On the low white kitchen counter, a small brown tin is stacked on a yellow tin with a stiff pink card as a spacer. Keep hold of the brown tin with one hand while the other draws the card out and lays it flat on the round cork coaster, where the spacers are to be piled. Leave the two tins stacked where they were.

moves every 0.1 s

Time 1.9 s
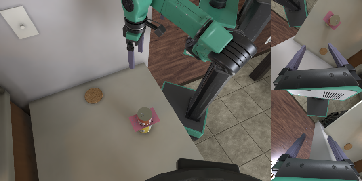C558 R535630448500600500464500407080e564585512 L500624368500600500464500407080e564584336

R501499501 L501499501
R503497500498502499500 L502497499500500501500
R507495499495506496500 L502493497501500503500
R510492498492510494500 L503490495501500504500
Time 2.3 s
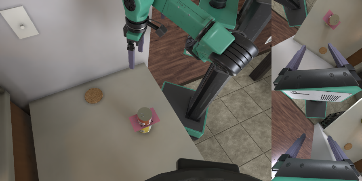C558 R536629448504600495459497409080e565585513 L500623367497600501464500407080e565585336

R511490497490512493500 L503488494501500505500
R511489496489513492500 L503487493501499506500
R510489496489513491500 L503486493501499506500
R510489495489513491500 L503486493501500506500
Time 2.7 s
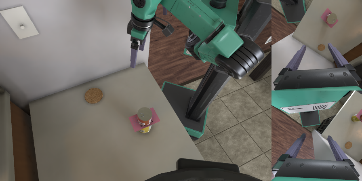C558 R540624446513597478441490420080e567588518 L500617364489599503465499406080e569587335

R510489494489513491500 L503487493501500505500
R510488493488512491500 L503487493501499505500
R509488492488512490500 L503487493501499506500
R508488491489512490500e508506510 L503487493501500506500
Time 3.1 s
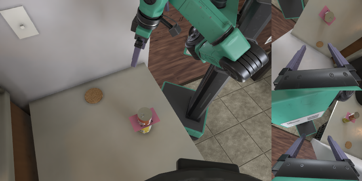C558 R543619442520589459426486434080e569592523 L501612360481598505466498406080e573589334

R508489490489512491500 L503487493501500505500
R507489490488512491500 L503487492502499505500
R506488489488512490500 L503486492502499506500
R506488488488512490500 L503486493501500506500
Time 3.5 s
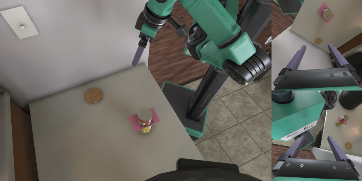C558 R546615438523577441414488451080e572595527 L502606357473596507467498406080e576591333

R505489487488512491460 L503487493501500506500
R504489487488512491460 L504487493501499506500
R504488485488512491460 L504487493501499505500
R503489484489511490461 L503487493501499505500
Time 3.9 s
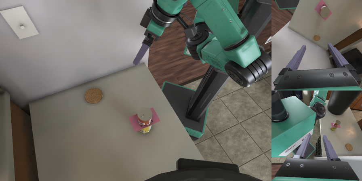C558 R547610431520562425405494469040e575599530 L503601354465593509468497405080e578593332

R502489483489511490500 L503487493501499506500e507502501
R501489482488512490500 L503487492501499506500e507502501
R501489481488513490500 L504487492502500505500e505503500
R499489480489512490500 L504487493502500506500
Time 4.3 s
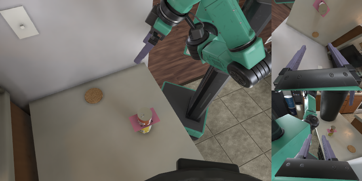C558 R547606423514546412401505487036e577602533 L504596350457590511469497405080e580594332

R498490478489512490500e502501501 L503487493501499506500
R497490476489512490500 L503487492501499505500
R496490475490513490500 L504487492501499505500
R495491474490513489500 L504488493501499506500
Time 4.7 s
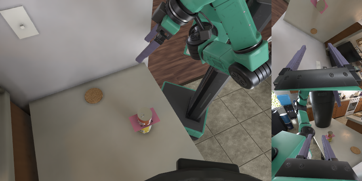C558 R545602413503531405402519503036e576602532 L505591347450586512470496405080e582595332

R494491473491512488500 L503488493502499506500
R492491471491512488500 L503487493502499506500
R492492469491512488500 L503487493501499506500
R491492468492511487500 L503488493501499506500
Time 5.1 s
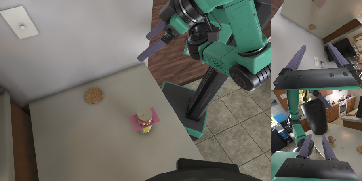C558 R541598400491519402409538516036e570600528 L505586344442581513472495404080e583597332

R490492467493511486500 L504488493502499505500
R489493466493510486500 L504488493502499505500
R488493466493509485500 L504488493501499506500
R488492467493508484500 L504488493501499506500
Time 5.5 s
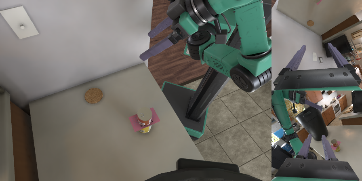C558 R535596385481513403423559523036e560595517 L507581340436575514474496404080e584598331

R489493468493508484500 L504488494502498505500
R489493469493507484500 L504488494502498505500
R489492471493505483500 L504488494501499506500
R489492473493504483500 L504488494501499506500
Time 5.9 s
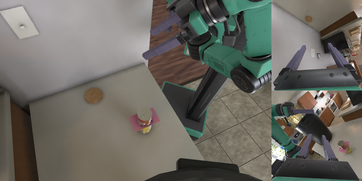C558 R530593372475509404443579522036e552593504 L508576337430570515476496403080e585599331

R489492474493504483500 L504488494502498505500
R490491476493504483500 L505489494502498505500
R491492479493503483500 L505489493502498505500
R492491481492503483500 L505490493502498505500
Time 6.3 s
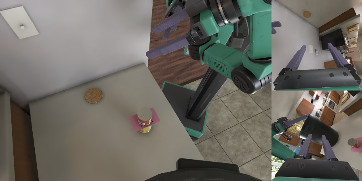C558 R525590362472506404466593516036e547594494 L509572334425564514479498402080e586600331

R492491483492503483500 L505490494502498505500
R493491485492502483500 L505490494502498506500
R494491487491502483500 L505491494502498505500
R495492489492502485500 L505493495502498504500e498505497
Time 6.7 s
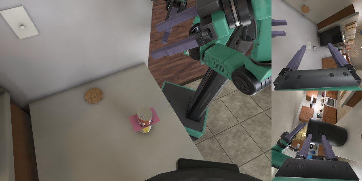C558 R521586355470502405491599505036e543599486 L511568331420558514482499402080e587601331

R496493493494502488500 L504495497501498503500e496506496
R498496496497502493500 L503496499501499502500e496505497
R499498499498501497500
R501498501 L501499501500500501500
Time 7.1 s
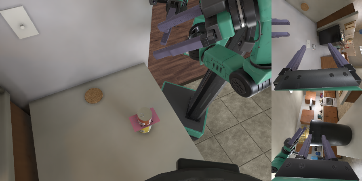C558 R520585353468500405501600500036e541601482 L512567330418555514484501401080e585603330

hold
hold
R501500501
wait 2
R502499502 L502498502
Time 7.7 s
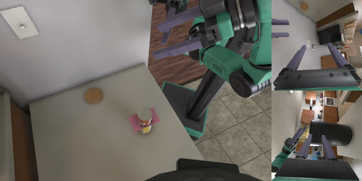C558 R520585353468500405500600500036e541601482 L511567330418555514484500401080e585604330

hold
hold
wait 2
R501500501 L501500501
R501503501 L502502501
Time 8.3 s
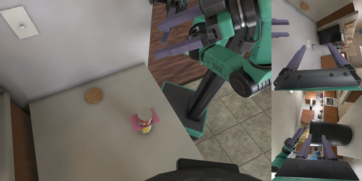C558 R520585353468500405500600500036e541601483 L512567330418555514484500401080e585603330

R501506501e499509498 L502506501e500506500
R502510501e500512498 L501509501e500510501
R501513501e500514499 L501512501e499513501
R501515501e500516499 L501515501e499516500
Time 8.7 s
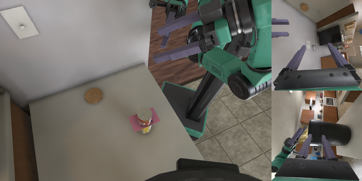C558 R521589353468500405500600500036e541606482 L512571330418555514484500401080e585608330

R501518501e500520499 L501519501e499520500
R501522501e500522499 L501522501e500522500
R501525501e499525499 L501525501e500525499
R501527501e498527499 L501527501e500528498
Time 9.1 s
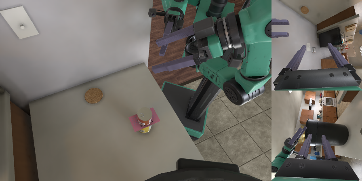C558 R520599353468500405500600500036e541616482 L512581330418555514484500401080e586617330

R501525501e498526499 L501525501e500526498
R501520501e500521499 L501520501e500520500
R501519501e500520499 L501519501e499519500
R501519501e500519499 L501518501e499519500
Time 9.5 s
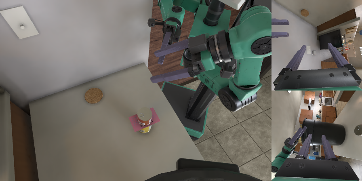C558 R520609353468500405500600500036e540626482 L512591330418555514484500401080e586627329

R501518501e500518499 L501518501e499518500
R501519500e500519499 L501519501e500519500
R501519501e500520499 L501519501e500520500
R501519501e500520499 L501518501e499519500
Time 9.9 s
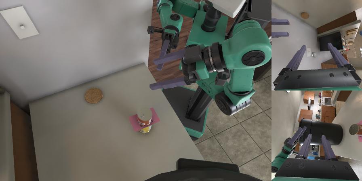C558 R520618353468500405500600500036e540634482 L512599330418555514484500401080e586636329

R501519501e500520499 L501520501e499520500
R501520501e500520499 L501520501e500521500
R501520501e500520499 L501519501e500520500
R501519501e500520499 L502519501e499519500
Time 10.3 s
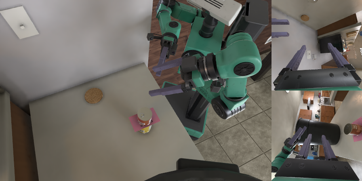C558 R520627353468500405500600500036e540643482 L512608330418555514484500401080e586645329

R501520501e500521499 L502521501e499522500
R501520501e500521499 L501521501e499521500
R501520500e500520499 L500520501e499520500
R501521501e500521499 L501520501e500521500
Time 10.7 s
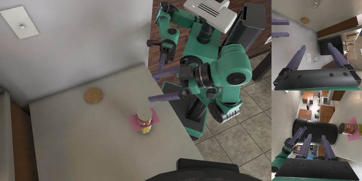C558 R520635353468500405500600500036e541652482 L512617330418555514484500401080e586654329

R501521501e500521499 L501520501e500521500
R501520501e500521499 L501520500e500520500
R501520501e500521499 L501521500e499521500
R501522501e500522499 L501522501e499522500
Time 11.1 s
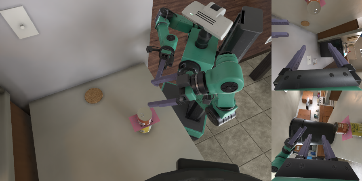C558 R520645353468500405500600500036e541661482 L512627330418555514484500401080e586663329

R501522501e500523499 L501522501e499522500
R501522501e500523499 L501521501e500522500
R501521500e500522499 L501521501e500522500
R501521500e500521499 L501521501e499521500
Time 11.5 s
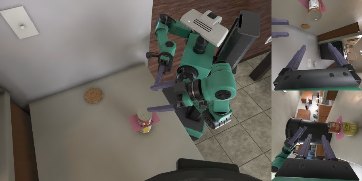C558 R520654353468500405500600500036e541671482 L512636330418555514484500401080e586673329

R501522501e500522499 L501522501e499522500
R501523501e500523499 L501522501e500523500
R501522501e500523499 L501522501e500522500
R501521501e500521499 L501521500e499521500
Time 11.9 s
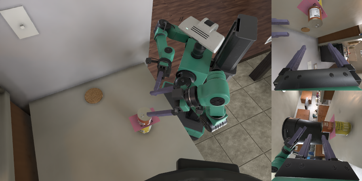C558 R521664353468500405500600500036e541681482 L512646330418555514484500401080e586682329

R501521501e500521499 L501521500e499521500
R500522500e500522499 L501522501e499522500
R501521500e500522499 L501521501e499522500
R501520501e500521499 L501520501e499521500
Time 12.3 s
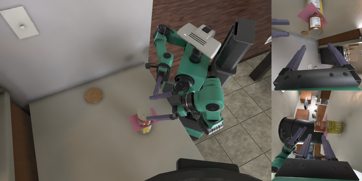C558 R520674353468500405500600500036e541690482 L512656330418555514484500401080e586692329

R501518501e500519499 L501518501e499519501
R500516501e501517499 L501516501e499516501
R501512501e501513499 L501512501e499513501
R501509501e501510499 L501509501e500509501
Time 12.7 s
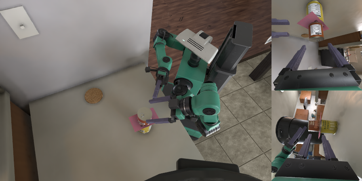C558 R520681353468500405500600500036e541698482 L512663330418555514484500401080e585699330

R501506501e500506499 L501506501
Re500503499
hold
hold
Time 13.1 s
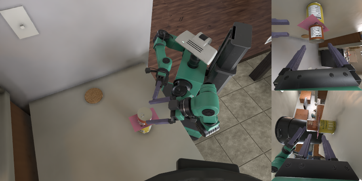C558 R521682353468500405500600500036e541699482 L512664330418555514484500401080e586701330

hold
R497502489500500500494 L493513501
R494505478500500500490 L486526502
R494506474 L484529501
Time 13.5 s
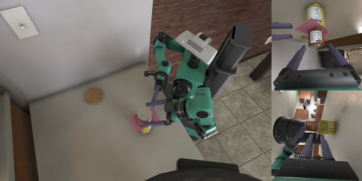C558 R519684347468500405500600500026e541700478 L508671331418555514484500401080e585706328

R495503480 L487523502
R498500489 L493513503
R499499496 L498506502
hold
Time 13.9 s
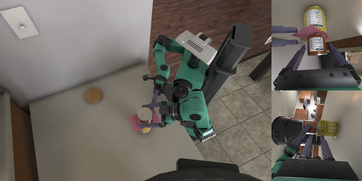C558 R517684343468500405500600500026e541701472 L505677331418555514484500401080e585711327

R501499500500499500500
R501500500500499500474 L500499500500500500460
L500499500500500500460
L501500501500500500460
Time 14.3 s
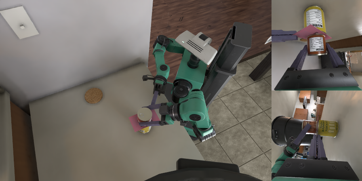C558 R517685343469500405500600500001e541701471 L505677331418555514484500401063e585711327

L501500501500500500490
L501500501500500499490
L501500501500500500490
hold
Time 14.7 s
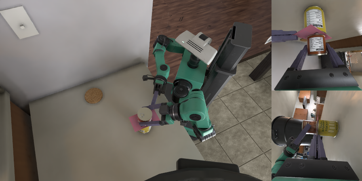C558 R517685343469501405501600501001e541701472 L505677331417555514484500401063e585711327

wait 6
R501498500
hold
hold
R500497502 L500497501
R499497505499501501500 L500495501
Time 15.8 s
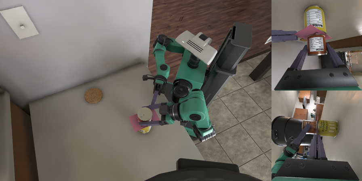C558 R517684343469501405501600501001e541700472 L505676331418555514484500401063e585711327

R495497515499503501500 L501495500
R491498524499504500500
R487499531500505500500
R485499533500506500500
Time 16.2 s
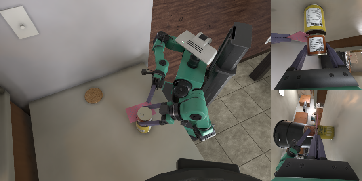C558 R513684353463501407500600501001e541700479 L505675331418555514484500401063e584710327

R486499530500505501500 L501499501
R488499524500504501500
R493499513500503500500
R498500504
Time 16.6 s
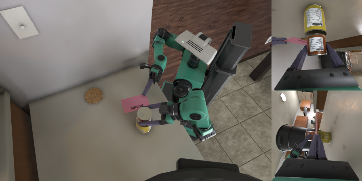C558 R508684362458501409500600501001e541700488 L505675331418555514484500401063e584710327

R501500501
hold
hold
R501499500e497508498
Re495513496
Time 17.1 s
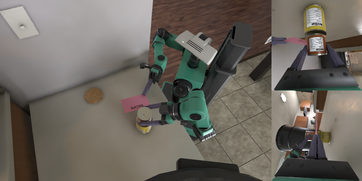C558 R508684362458501409500600501001e541701487 L505675331418555514484500401063e584710327

R499499503
R491499510503503498500 L501501501
R481498517506506497500 L501502501
R472499518508510496500 L501502500
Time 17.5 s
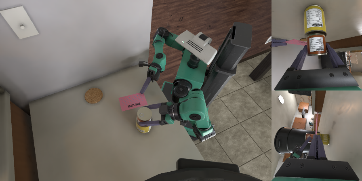C558 R504684365454506411503600505001e543698490 L505676331418555514484500401063e584711327

R467501517508512496500e512473499 L501502500
R466503515507514495500 L501503500
R466505514507515495500 L501502501
R466506512506515496500
